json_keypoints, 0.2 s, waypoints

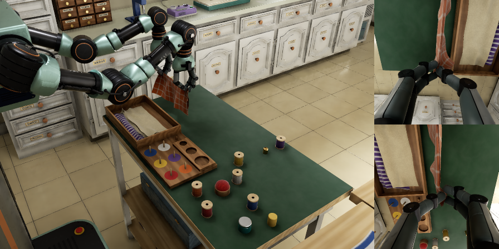R 635 -111 175, 0 7 -100, 100 -2 -1, 0, tips 0 8 141, 12 20 145, -12 21 145. L 649 73 174, 0 -7 -100, -100 1 0, 0, tips 0 7 146, 12 -5 147, -12 -4 147. Base. Camera -5 -1151 827, 44 70 -56, 84 -55 -2
{"right": {"points": [635.5, -119.4, 295.1, 625.0, -111.1, 175.5, 645.0, -111.4, 175.4], "thumb": [0.0, 8.1, 140.7], "index": [11.5, 19.9, 145.4], "middle": [-11.5, 20.9, 145.2]}, "left": {"points": [649.7, 81.1, 293.8, 639.3, 72.7, 174.1, 659.3, 72.5, 174.1], "thumb": [0.0, 6.9, 146.3], "index": [11.5, -5.4, 147.2], "middle": [-11.5, -4.3, 147.4]}, "base": [0.0, 0.0, 0.000]}

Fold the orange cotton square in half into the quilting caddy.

{"right": {"points": [635.5, -119.3, 295.2, 625.0, -110.9, 175.5, 645.0, -111.2, 175.4], "thumb": [0.0, 20.8, 131.9], "index": [11.5, 5.8, 140.2], "middle": [-11.5, 8.8, 141.0]}, "left": {"points": [649.8, 81.5, 293.8, 639.4, 73.1, 174.1, 659.4, 73.0, 174.1], "thumb": [0.0, -19.5, 130.5], "index": [11.5, 15.3, 136.5], "middle": [-11.5, 17.7, 135.6]}, "base": [0.1, -0.3, 0.000]}
